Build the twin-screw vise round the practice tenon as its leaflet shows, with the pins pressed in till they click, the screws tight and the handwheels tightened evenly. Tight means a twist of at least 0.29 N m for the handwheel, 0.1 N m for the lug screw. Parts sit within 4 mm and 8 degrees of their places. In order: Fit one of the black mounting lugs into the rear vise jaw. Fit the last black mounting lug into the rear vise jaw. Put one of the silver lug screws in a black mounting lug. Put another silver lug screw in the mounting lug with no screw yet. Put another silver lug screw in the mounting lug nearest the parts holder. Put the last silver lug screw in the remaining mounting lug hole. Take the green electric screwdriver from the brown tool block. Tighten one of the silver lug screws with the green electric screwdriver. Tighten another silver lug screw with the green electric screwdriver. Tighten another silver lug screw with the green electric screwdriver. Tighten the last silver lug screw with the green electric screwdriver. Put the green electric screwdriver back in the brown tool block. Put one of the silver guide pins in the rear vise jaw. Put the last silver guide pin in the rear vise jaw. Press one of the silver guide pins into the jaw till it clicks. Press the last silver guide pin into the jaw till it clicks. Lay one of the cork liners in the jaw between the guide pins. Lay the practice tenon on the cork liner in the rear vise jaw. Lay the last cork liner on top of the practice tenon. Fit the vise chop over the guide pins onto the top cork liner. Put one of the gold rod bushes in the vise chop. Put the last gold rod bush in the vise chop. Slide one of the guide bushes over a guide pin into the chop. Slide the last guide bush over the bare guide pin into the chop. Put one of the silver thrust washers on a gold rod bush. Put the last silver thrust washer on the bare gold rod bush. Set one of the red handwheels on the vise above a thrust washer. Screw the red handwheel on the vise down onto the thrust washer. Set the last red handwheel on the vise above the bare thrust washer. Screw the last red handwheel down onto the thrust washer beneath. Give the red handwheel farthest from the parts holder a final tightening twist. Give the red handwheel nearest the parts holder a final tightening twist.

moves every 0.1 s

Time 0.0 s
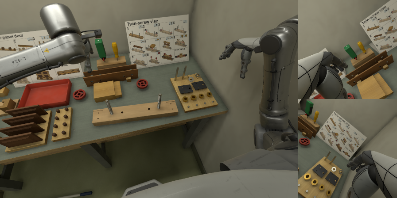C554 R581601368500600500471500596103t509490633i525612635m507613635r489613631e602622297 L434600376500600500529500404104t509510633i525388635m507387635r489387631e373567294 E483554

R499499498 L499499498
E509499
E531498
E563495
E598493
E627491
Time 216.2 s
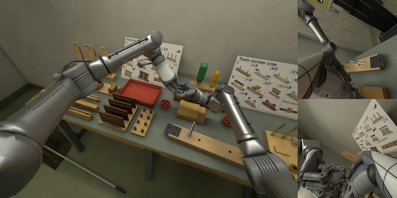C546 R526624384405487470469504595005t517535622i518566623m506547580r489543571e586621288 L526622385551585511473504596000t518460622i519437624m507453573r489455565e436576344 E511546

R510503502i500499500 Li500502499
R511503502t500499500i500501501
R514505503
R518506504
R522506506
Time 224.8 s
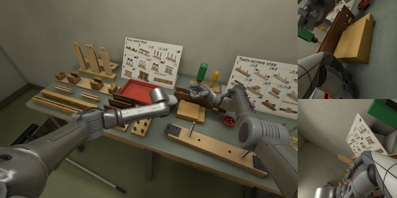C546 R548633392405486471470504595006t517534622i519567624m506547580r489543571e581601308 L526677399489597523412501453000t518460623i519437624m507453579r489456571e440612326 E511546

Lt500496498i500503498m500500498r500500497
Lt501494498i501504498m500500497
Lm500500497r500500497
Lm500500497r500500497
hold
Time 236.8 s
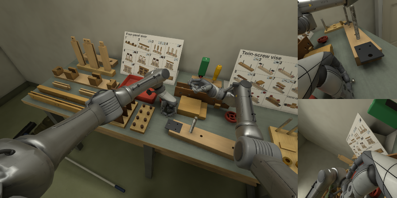C546 R548622391405486471470504595006t517534622i519567624m506547580r489543571e579614298 L522667380492596472404500527000t518458622i520440624m507453580r489457571e456597333 E511546

Lt501496500i500505500
Lt500498499i500502499m500500499r500500499
Lt500496498i500503498m500500497r500500497
Lm500500496
L498500498t501495498i501504498r500500497
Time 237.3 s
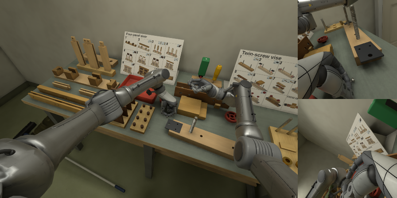C546 R548622391405486471470504595006t517534622i519567624m506547580r489543571e579614298 L522667380492596472404500527000t519456622i519442623m507453578r489457569e456597333 E511546

Lm500500497r500500497
Li501505498m500500497r500500497
Lm500500497r500500497
Lm500500497r500499497
hold
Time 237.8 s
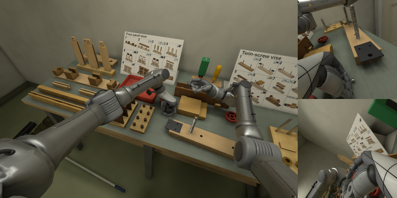C546 R548622391405486471470504595006t517534622i519567624m506547580r489543571e579614299 L522668380492596472404500527000t519456622i520443623m507453573r489456564e456597334 E511546

Lm500500497r500499498
hold
Lm500499498r500499499
hold
L499498498
L499495498
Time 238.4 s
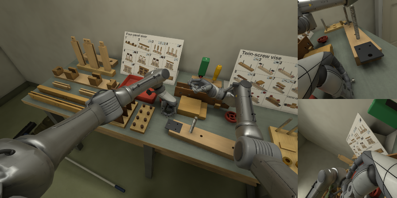C546 R548622391405486471470504595006t517534622i519567624m506547580r489543571e579614298 L522667380492596472404500527000t519456622i520443623m507452570r489455562e456597333 E511546

L498491498t500495499i500503499
L498489497t500496499i500502500m500500501r500500501
L498489497t500496499m500500502r500500502
L499489498t500497499m500500503
L499489499t500497498i501503498r500501502
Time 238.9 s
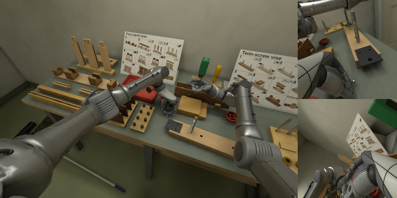C546 R548622391405487471470504595006t517534622i519567624m506547580r489543571e579614298 L521663380492596472404500527000t519456623i519442624m507452572r489455564e453597334 E511546

hold
L499496498
hold
hold
hold
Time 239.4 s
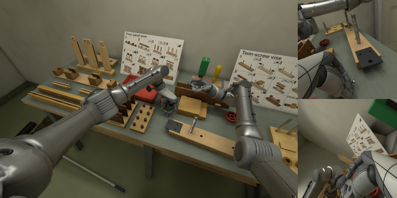C546 R548622391405486471470504595006t517534622i519567624m506547580r489543571e579614298 L521662380492596472404500527000t519456622i520442623m507452573r489456565e452597334 E511546

hold
hold
L499498498
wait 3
R498490499t500498500i500502500
R496482500500500499500
R493481504502501495500
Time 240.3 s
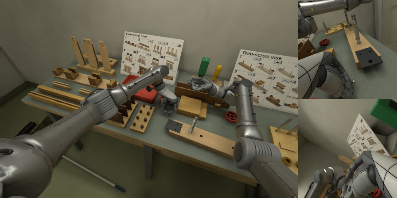C546 R547620391405487471470504595007t517534622i519568624m506547580r489543571e579614298 L521662379492596472404500527000t519456622i520442623m507452573r489456565e452597334 E511546

R489485508504501491500i499501500
R485490512506502486500
R482495514506503483500
R481498516507503482500
R480498517507503482500
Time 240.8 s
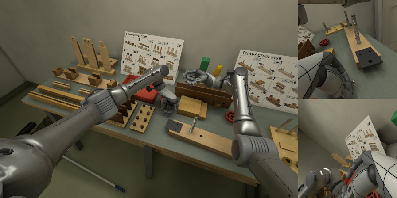C546 R540617398404512474474502596009t517533622i518569624m506547580r489543571e577612301 L521662379492596472404500527000t519456622i520442623m507452573r489456565e452597334 E511546

R480498517507503481500
R480496517507503481500
R483494516508503482500
R485492515509502483500
R488490514511502483500e502486509
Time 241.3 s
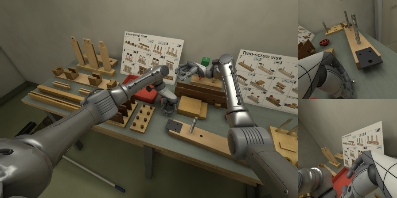C546 R532617408413545481478497597009t517533622i518569624m506547580r489543571e573607305 L521662379492596472404500527000t519456622i520442623m507452573r489456565e452597334 E511546

R490488514512502484500e510485508
R492487513512502484500e512485507
R492486513512502484500e505486508
R492484512512502484500
R493483512512502484500
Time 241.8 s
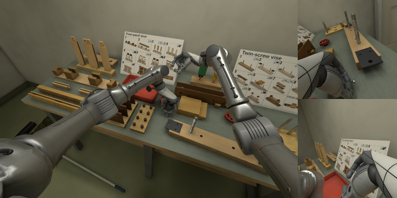C546 R528611416429570496477483596009t517533622i518569624m506547580r489543571e577601309 L521661379492596472404500527000t519456622i520442623m507452573r489456565e452597334 E511546

R494482511513501485500
R494481511513500485500
R495479510513500486500
R495477510514500486500
R496475509514500485500
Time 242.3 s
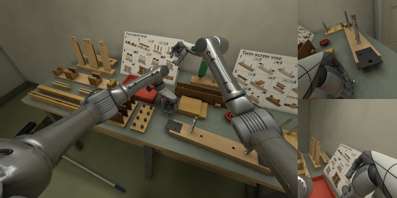C546 R526602423449585514472468590009t517533622i518569624m506547580r489543571e576596312 L521661379492596472404500527000t519456622i520442623m507452573r489456565e452597334 E511546

R496475508514499485500e491490507
R496474507514499486500
R496476506514499486500
R497475506514499486500
R498474505513498486500
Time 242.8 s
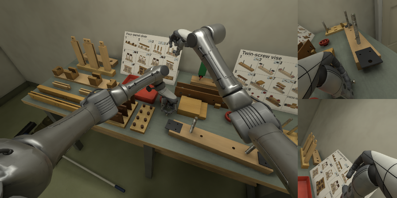C546 R526590429472589535460456580009t517533622i518569624m506547580r489543571e574592314 L521662379492596472404500527000t519456622i520442623m507452573r489456565e452597334 E511546

R499474503513497485500
R499474502513497485500
R498474502514497486500
R498474502513497486500
R499476500513497485500
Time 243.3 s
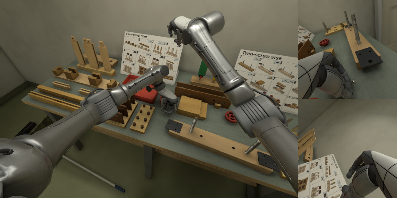C546 R526577432492584554444451567009t517533622i518569624m506547580r489543571e575586316 L521661379492596472404500527000t519456622i520442623m507452573r489456565e452597334 E511546

R501477499512496485500
R501480498512495485500
R502481498511494485500
R503483497511495485500
R503484496511495485500
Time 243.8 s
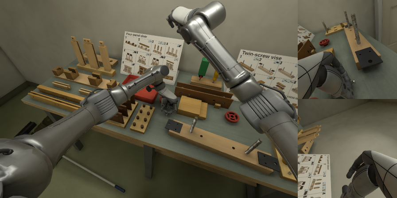C546 R527568432506572569428455553009t517533622i518569624m506547580r489543571e580582317 L521662379492596472404500527000t519456622i520442623m507452573r489456565e452597334 E511546

R505488495510493484500
R506493495508492484500
R508496495507492484500
R508500494506492484500
R510504493505490484500
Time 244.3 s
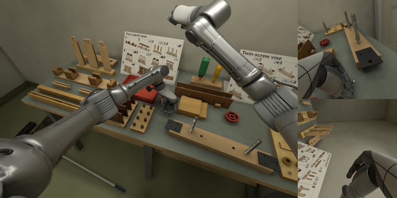C546 R531563431516556582411473536009t517533622i518569624m506547580r489543571e588577316 L521662379492596472404500527000t519456622i520442623m507452573r489456565e452597334 E511546

R513508491504489484500
R516513490503489484500
R517518488501488485500
R519523486499487486500
R521526483498486486500
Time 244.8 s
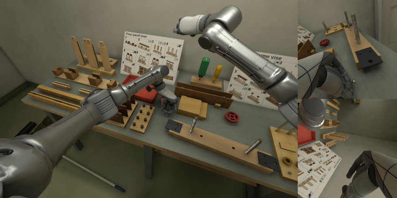C546 R539571426513547587401498516009t517533622i518569624m506547580r489543571e602572310 L521662379492596472404500527000t519456622i520442623m507452573r489456565e452597334 E511546

R522531480497486487500
R524535476495485489500
R524537473494484490500
R524537470493484491500
R523536467492484494500
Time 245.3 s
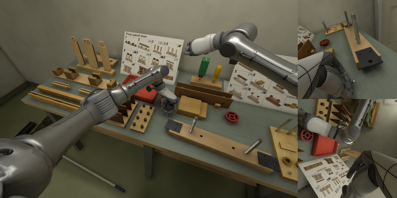C546 R549587416501550586402517492009t517533622i518569624m506547580r489543571e617568301 L521661379492596472404500527000t519456622i520442623m507452573r489456565e452597334 E511546

R523535463492484497500
R522533460491484498500
R522531457491484498500
R520528455491485500500
R519525453492485502500
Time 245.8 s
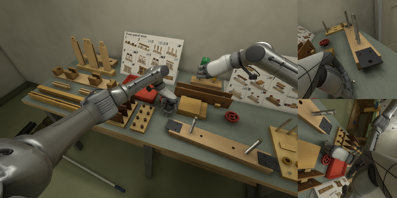C546 R561606394480562576410519461009t517533622i518569624m506547580r489543571e628571288 L521662380492596472404500527000t519456622i520442623m507452573r489456565e452597334 E511546

R518520451492486505500
R517516450492487508500
R515513451492488508500
R513511455493488508500e510508479
R510508461494490507500
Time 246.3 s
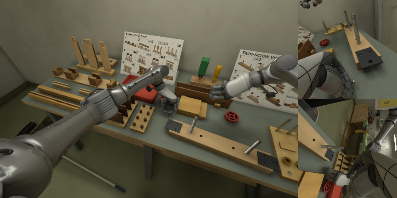C546 R569614369457566562420504441009t517533622i518569624m506547580r489543571e637576273 L521661380492596472404500527000t519456622i520442623m507452573r489456565e452597334 E511546

R508507467495492506500
R506505474496493504500
R505504480496495503500
R502502489
R500501495
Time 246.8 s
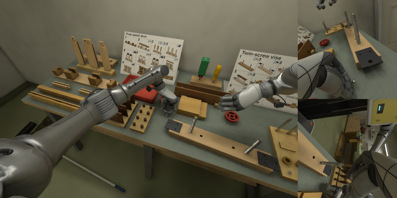C546 R572617357447566553426495433009t517533622i518569624m506547580r489543571e640578266 L521661380492596472404500527000t519456622i520442623m507452573r489456565e452597334 E511546

hold
R498499499500499500500
hold
R499498499
L498498498
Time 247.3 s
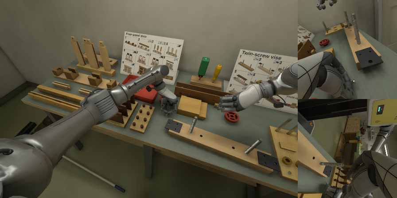C546 R572617357446566553427494432009t517533622i518569624m506547580r489543571e639578267 L521661380492596472404500527000t519456622i520442623m507452573r489456565e452597334 E511546

L498494498
L498491498
L499488498
L499488498
L499488499
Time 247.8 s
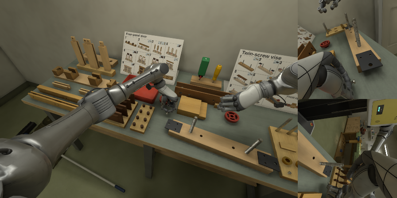C546 R572617357446566552427494432009t517533622i518569624m506547580r489543571e639578267 L521657379492596472404500527000t519456622i520442623m507452573r489456565e449597335 E511546

L498488499
L498488499
L499489498
L499493498
hold
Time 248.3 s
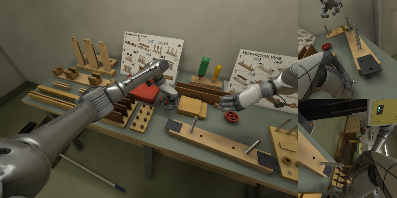C546 R572617357446566552427494432009t517533622i518569624m506547580r489543571e639578267 L521653379492596472404500527000t519456622i520442623m507452573r489456565e448596336 E511546

hold
hold
L499489499
L499479498
L498467498
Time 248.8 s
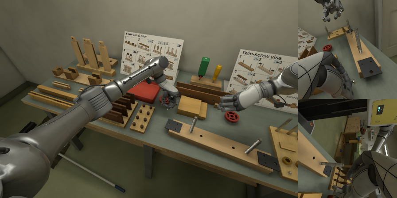C546 R572617357446566552427494432009t517533622i518569624m506547580r489543571e639578267 L521649379492596472404500527000t519456622i520442623m507452573r489456565e446595336 E511546

L497460497499500500500
L492456495496501500500
L486457492491502500500e492480508
L479463489486503499500t500496498i500503499
L475468486482503498500t500495498
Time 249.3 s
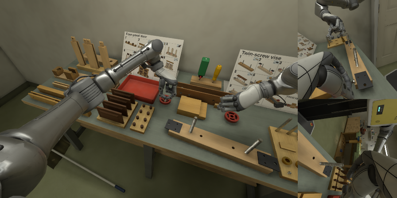C546 R572617357446566552427494432009t517533622i518569624m506547580r489543571e639578267 L515627376492591460405505530000t519456622i520442624m507452573r489456565e440588340 E511546

L473471485480504497500t500495498i500504498m500500499r500499499
L473470485480504497500t500494498r500499498
L474468486479504496500t500494498m500500498e493486505
R499499499 L476467486479503496500t500494498r500500498e489481506
L478465488479502496500t500495498i501505498m500500498e490480506
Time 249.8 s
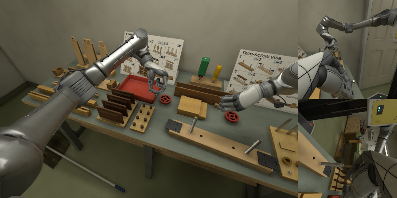C546 R572617357446566553427494432009t517533622i518569624m506547580r489543571e640578267 L503611367494574433407521531000t519456622i519442624m507452571r489455563e433583341 E511546

L482466489480500496500t500495498e494489504
L490471492480497497500t500495498e498497501
L498478493480495498500t500494498r500499500
L508487495481492501500t500494498
L517495496483490504500t500494498
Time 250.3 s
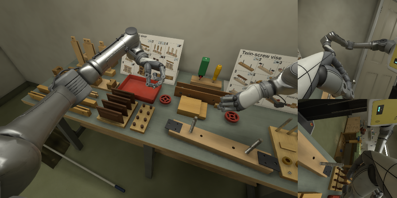C546 R572617357447566552427494432009t517533622i518569624m506547580r489543571e640578267 L503598364503548412406531514000t519456623i519442624m507452570r489454562e430582341 E511546

L524503497485488506500t500495497
L529510497487487507500t500495497
L532516499488486509500t500495497
L534519500489485509500t500494498
L537523500491485509500t500494498
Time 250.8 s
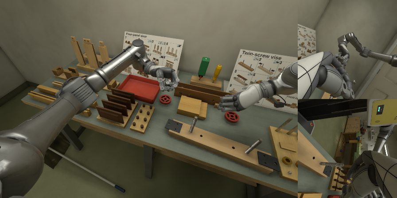C546 R572617357447566552427494432009t517533622i518569624m506547580r489543571e640578267 L519604364518529406402517487000t519456623i520442624m507452570r489454562e433588339 E511546

L538526500492484510500t500494498
L540528500493483510500t500495497
L541530501494483509500t500495497
L542530501495483508500t500495497
L542531502495482508500t500494498
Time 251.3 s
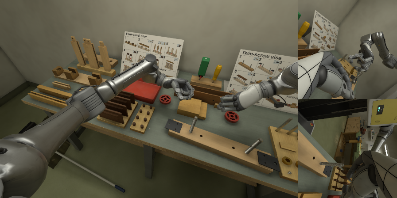C546 R572617357447566553427494432009t517533622i518569624m506547580r489543571e639578267 L542619365539522411408499460000t519456622i520443624m507452570r489454562e440596336 E511546

L539528502497482507500t500494498
L536525501498483505500t500494498e512509494
L530520501499485503500t499494498e510507495
L525516501500488503500t499494497e511507495
L519513501500490502500t499494497e509507496
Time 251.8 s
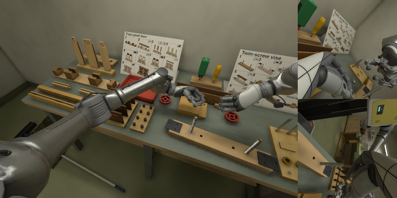C546 R572617357447566552427494432009t517533622i518569624m506547580r489543571e639578267 L559630367557522421421490440000t519456623i520442624m507452570r489454562e445601333 E511546

L514510500500492502500t499495497e508504497
L507505499t499495498
L502501499t499495498i501504498
Lt499496498m500500501r500501500
Lt499496498i500503498m500500502r500501501
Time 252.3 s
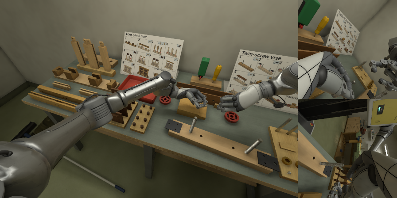C546 R572618357447566552427494432009t517533622i518569624m506547580r489543571e639578267 L562632367561523424424489436000t519456622i520443624m507452570r489454562e446602332 E511546

Lt499496498m499500503r500501502
Lt499496499
R497501500500501500500 Lt499496499r500500502
R493505503501502500500 Lt499496499m500500501
R490509506502502501500 Lt499497499
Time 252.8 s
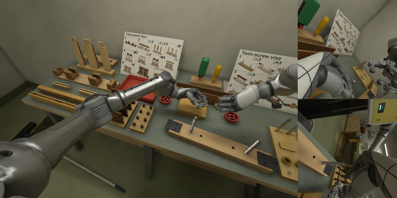C546 R571619358447566554426495433009t517533622i518569624m506547580r489543571e639579267 L562632367561523424424489435000t519456623i519442624m507453572r489455565e446602332 E511546

R490510507503502501500 Lt499497499
R490510507503502501500 Lt499497498m500500501
R490509507503503500500 Lt499497498
R490509506503503500500 Lt499497499
R490508505503503501500 Lt499496499
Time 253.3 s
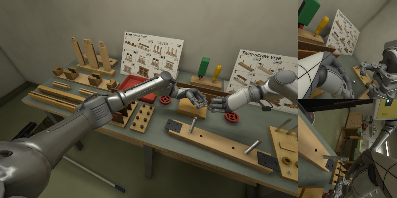C546 R567624362448563558423497436009t517533622i518569624m506547580r489543571e636584268 L562632367561523424424489435000t519456622i519442624m507453573r489455565e446602332 E511546

R493506504e496505504 Lt499496499
R496502502 Lt499497499
Lt499497499
Lt499497499
Lt499497499
